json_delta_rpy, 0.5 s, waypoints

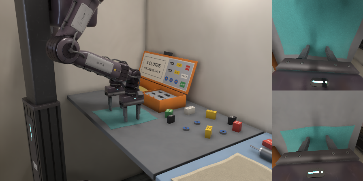R 231 -216 818, 0 0 -100, -98 18 0, 55. L 262 -49 818, 0 0 -100, -98 18 0, 55. Base. Camera -460 -1049 1278, 63 73 -29, 76 -65 1

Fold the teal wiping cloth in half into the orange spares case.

{"right": {"position": {"x": 0.6, "y": 0.2, "z": -3.5}}, "left": {"position": {"x": 0.8, "y": -0.8, "z": -4.1}, "rotation": {"roll": -0.1, "pitch": 0.0, "yaw": 0.0}}, "base": {"forward": -0.1, "left": -0.2, "turn_left": 0.0}}
